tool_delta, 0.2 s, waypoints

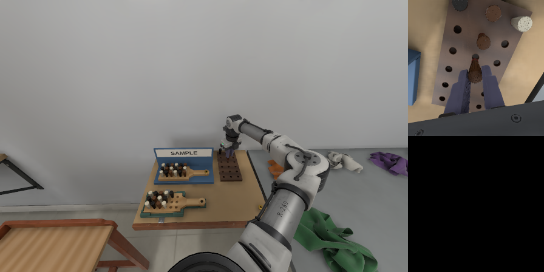R 148 567 569, 1 100 0, 86 -1 52, 17. Base. Camera 648, 0 60 80, 100 0 0

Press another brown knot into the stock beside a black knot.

R492459441501500499483 B499500500
